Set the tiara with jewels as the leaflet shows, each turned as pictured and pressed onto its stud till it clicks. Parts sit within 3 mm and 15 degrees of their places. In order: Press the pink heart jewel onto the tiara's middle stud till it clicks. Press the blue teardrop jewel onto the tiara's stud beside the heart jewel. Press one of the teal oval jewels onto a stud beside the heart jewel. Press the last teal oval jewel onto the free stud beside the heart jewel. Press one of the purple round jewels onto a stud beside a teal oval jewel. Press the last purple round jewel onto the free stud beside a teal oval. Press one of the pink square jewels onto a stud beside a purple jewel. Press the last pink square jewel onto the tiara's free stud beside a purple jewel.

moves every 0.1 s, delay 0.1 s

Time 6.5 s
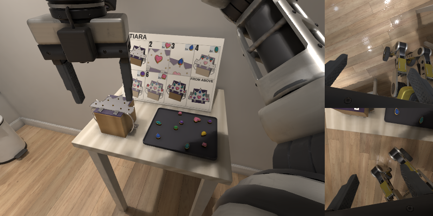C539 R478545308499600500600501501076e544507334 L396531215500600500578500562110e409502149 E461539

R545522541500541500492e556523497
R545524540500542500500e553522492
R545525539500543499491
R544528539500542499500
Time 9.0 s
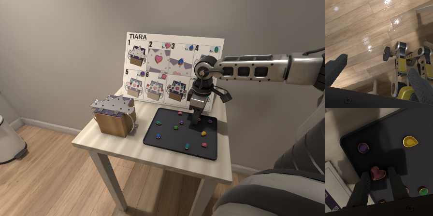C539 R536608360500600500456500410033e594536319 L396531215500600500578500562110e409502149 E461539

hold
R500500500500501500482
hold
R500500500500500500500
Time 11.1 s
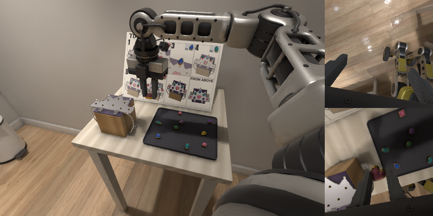C539 R489576355500600500595500470026e561523336 L396530215500600500578500562110e409502149 E461539

R447497494500455500500e449496504
R445500494500457500500e446495500
R454504495500467501500
R469506497501480501500
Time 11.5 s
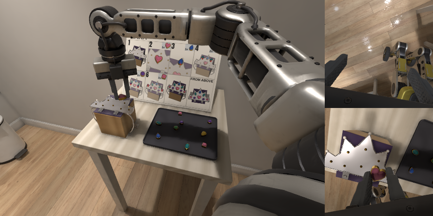C539 R467575352501600499595500533026e540522338 L396531215500600500578500562110e409502149 E461539

R485504499501491501500
hold
hold
R501500500500500500500
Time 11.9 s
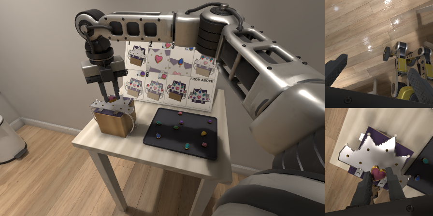C539 R461577352500600500590500544026e532523338 L396531215500600500578500562110e409502149 E461539

R500501501
R500506501
R499511502
R499511501
R500508500
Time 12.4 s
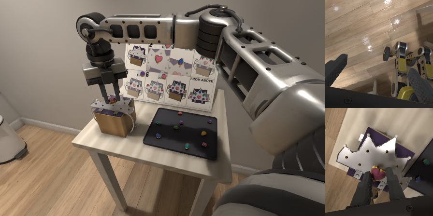C539 R461579352500600500590500544026e531524338 L396531215500600500578500562110e409502149 E461539

R500506500
R500506500
R500506500
R500505500
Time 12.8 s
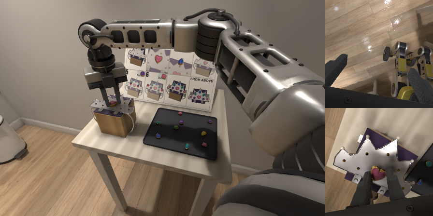C539 R460582352500600500590500544026e531525338 L396531215500600500578500562110e409502149 E461539

R500504500
hold
hold
R500501500
R500499500
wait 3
R500500500500500500514
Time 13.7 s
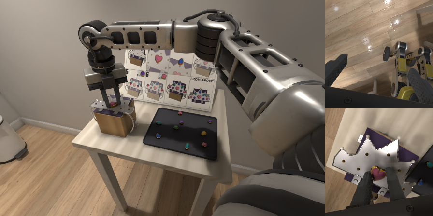C539 R460582352500600500590500544026e531525338 L396531215500600500578500562110e409502149 E461539

R500500500500500500506
hold
hold
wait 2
R500493500
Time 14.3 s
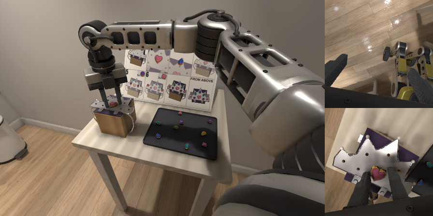C539 R460582352500600500590500544032e531525338 L396531215500600500578500562110e409502149 E461539

R502485500
R509481497500502500500
R520482493500505500503
R535487488500509500500
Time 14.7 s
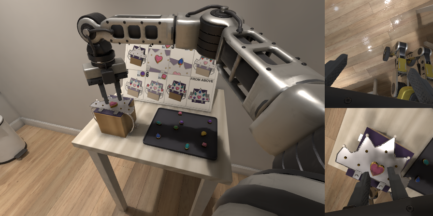C539 R462577352500600500590500543032e533523338 L396531215500600500578500562110e409502149 E461539

R546493483500513500496
R551503481500516500500
R551512481499517500500
R547524483499518499500
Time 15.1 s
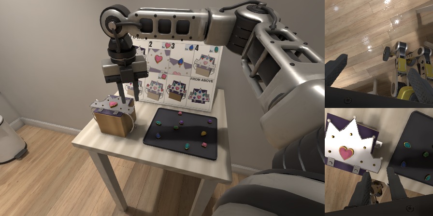C539 R480574345499600501596500527029e552522338 L396531215500600500578500562110e409502149 E461539

R540535485499518499500e538512492
R528545489499517499500
R517549494500515500500
R509541497500510500500
